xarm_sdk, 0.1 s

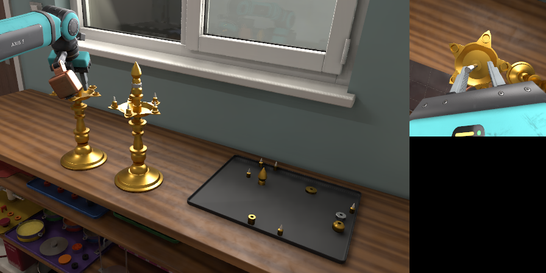R 535 -39 279, 40 7 -92, 17 -99 0, 44. Base. Camera -474 -572 622, 90 9 -42, 13 -99 6
arm.set_servo_cartesian([535.1, -39.4, 279.3, 179.8, -23.8, 9.9])
arm.set_gripper_position(337)
base.move(0.0, 0.0, 0.0)

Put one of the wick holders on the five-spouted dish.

arm.set_servo_cartesian([505.0, -64.3, 297.4, 180.0, -23.2, 10.3])
base.move(0.0, 0.1, 0.0)
